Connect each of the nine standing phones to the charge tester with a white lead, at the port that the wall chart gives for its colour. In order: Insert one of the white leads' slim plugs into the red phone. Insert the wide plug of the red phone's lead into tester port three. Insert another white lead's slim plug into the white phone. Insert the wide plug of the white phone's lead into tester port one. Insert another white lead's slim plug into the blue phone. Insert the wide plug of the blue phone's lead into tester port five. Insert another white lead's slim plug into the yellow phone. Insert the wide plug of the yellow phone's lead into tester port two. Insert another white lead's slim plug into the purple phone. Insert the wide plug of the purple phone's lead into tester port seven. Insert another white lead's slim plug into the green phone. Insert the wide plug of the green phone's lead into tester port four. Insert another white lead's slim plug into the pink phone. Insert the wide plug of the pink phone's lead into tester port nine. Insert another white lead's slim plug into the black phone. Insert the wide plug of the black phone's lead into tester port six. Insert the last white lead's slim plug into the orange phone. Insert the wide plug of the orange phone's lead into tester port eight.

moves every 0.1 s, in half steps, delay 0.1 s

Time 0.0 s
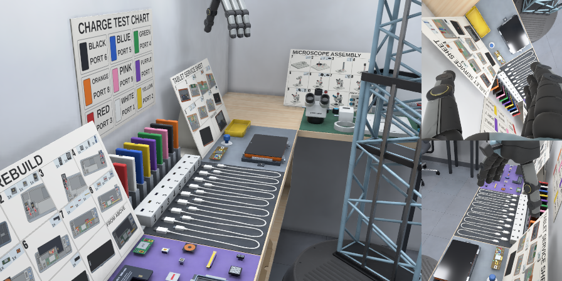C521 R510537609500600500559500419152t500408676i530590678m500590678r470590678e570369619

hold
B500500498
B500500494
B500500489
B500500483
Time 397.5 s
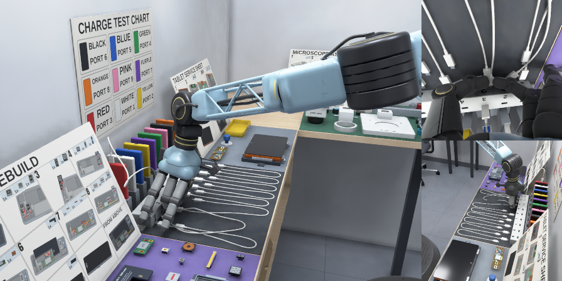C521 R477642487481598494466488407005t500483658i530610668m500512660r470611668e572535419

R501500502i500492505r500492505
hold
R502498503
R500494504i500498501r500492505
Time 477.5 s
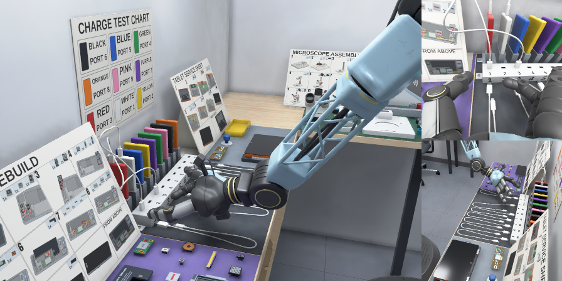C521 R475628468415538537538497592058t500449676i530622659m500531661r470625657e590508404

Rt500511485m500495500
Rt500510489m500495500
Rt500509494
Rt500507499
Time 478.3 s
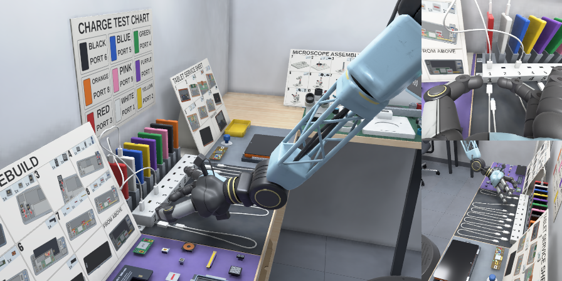C521 R475628468415538537538497592026t500472658i530622659m500521660r470625657e589508404

Rt500501499i500502498m500498499r500499501
Rt500502498i500499500m500494497r500495504
Rt500501500i500503498m500501500r500500499
Ri500505496m500502501r500501499
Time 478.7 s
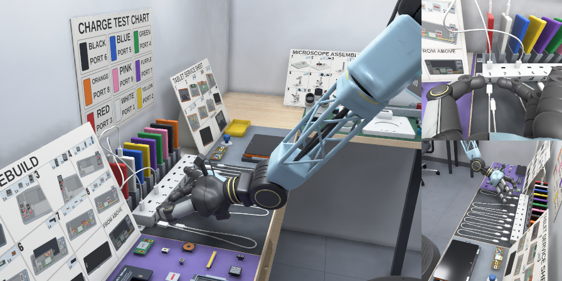C521 R475628468415538536538497592021t500475657i530621660m500519659r470624658e589508404

Rt500501501i500505496
Ri500503497
hold
R506496499506494499500i500501499
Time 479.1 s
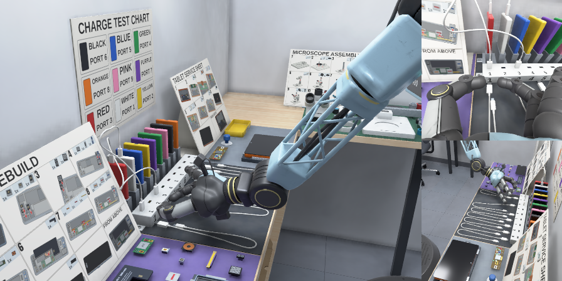C521 R475628468415538537538497592021t500476658i530624658m500521660r470625657e589508404

R519488496518484495500i500503497
R527482494525476491500
R526482497525472488500
R520486498523472487500
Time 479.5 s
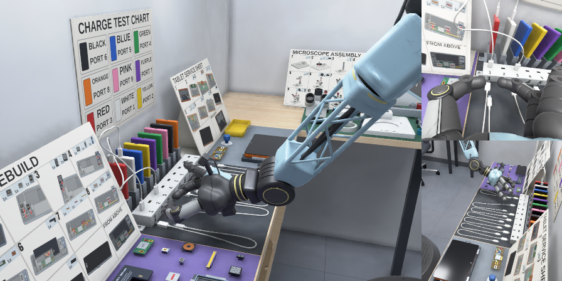C521 R478626467413538532528486595021t500477658i530622659m500521660r470625657e592507402

R518490499520472486500
R516492500520470486500e493480511
R512492500520468486500e491480512
R510494501518468487500e486480515
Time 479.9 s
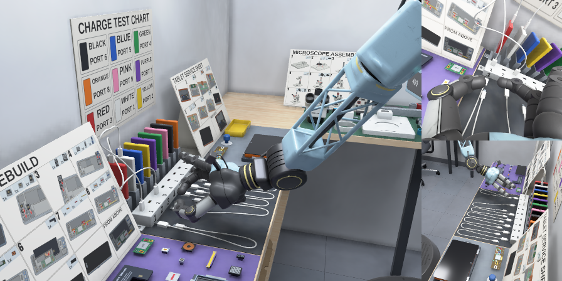C521 R482623466411542519505468595021t500477658i530622659m500521660r470625657e592502403

R510496501517468486500
R508498502517468486500
R506498503518468487500
R504498502516468488500
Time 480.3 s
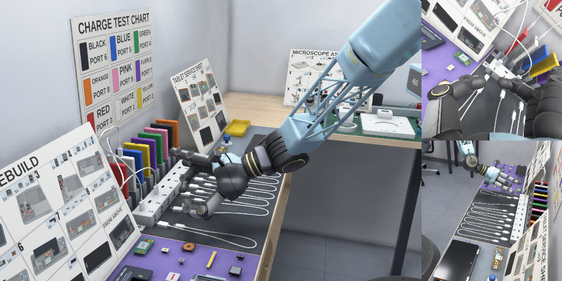C521 R484622466413549505480456587021t500477658i530622659m500521660r470625657e589498407

R504500502515466487500e477486524
R504502502515466487500
R502502503516466488500
R501502502516466488500
